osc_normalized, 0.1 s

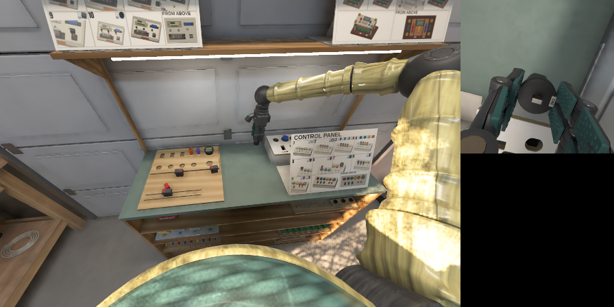R 788 -285 989, 0 1 -100, 100 -6 0, 44. Base. Head -10 44. Camera 131 -15 1519, 71 -12 -69, -17 -98 0

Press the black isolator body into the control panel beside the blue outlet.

[0.024, -0.152, 0.012, 0.004, -0.007, -0.006, 0.40, 0.000, 0.000, 0.000, 0.000, 0.000]
